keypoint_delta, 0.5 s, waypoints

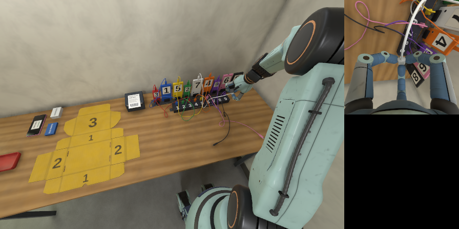R 352 557 551, -12 94 31, -6 -32 95, 16, tips 0 -16 132, 14 8 132, -13 7 131. Base. Camera 1509, 0 82 58, 100 0 0

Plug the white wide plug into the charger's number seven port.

R533490577509477566481483520t500502499i497495497m501500499 B500500500
